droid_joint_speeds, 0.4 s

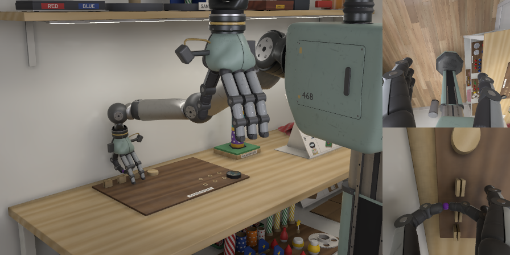R joints 18 50 57 36 -50 -85 -126, 305 -813 31, -7 -3 -100, -29 96 -1, 8, tips 0 -15 129, 23 81 144, 0 11 130, -23 80 144. L joints 145 21 -119 104 -71 47 -102, 476 100 449, 0 0 -100, 0 -100 0, 126, tips 0 76 145, 23 -74 147, 0 -74 147, -23 -74 147. Torso joints 775. Base. Camera 911 734 634, -49 -84 -25, -87 50 0

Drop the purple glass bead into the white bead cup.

[-0.15, -0.14, 0.27, 0.38, -0.12, -0.23, 0.41, 1.00, 0.000, 0.000, 0.000, 0.000, -0.004, 0.001, 0.000, 0.000, 0.000, 0.000, -0.002, 0.001, 0.00, 0.00, 0.00, 0.00, 0.00, 0.00, 0.00, 0.00, 0.000, 0.000, 0.000, 0.000, 0.000, 0.000, 0.000, 0.000, 0.000, 0.000, 0.000, 0.000, 0.000, 0.000, 0.000, 0.000]
